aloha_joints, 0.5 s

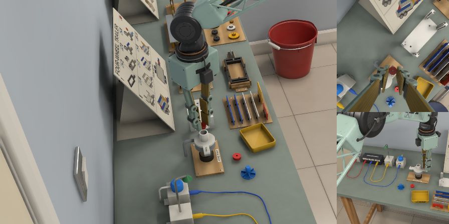R joints 18 61 58 0 60 -141, 1005 -308 115, 0 0 -100, -83 -55 0, 24. Torso joints 165. Camera 1065 984 1196, 2 -78 -62, -99 8 -14
[0.306, 1.067, 1.021, -0.002, 1.054, -2.463, 0.13, 0.165]

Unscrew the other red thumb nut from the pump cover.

[0.306, 1.063, 1.020, -0.001, 1.057, -2.952, 0.00, 0.165]
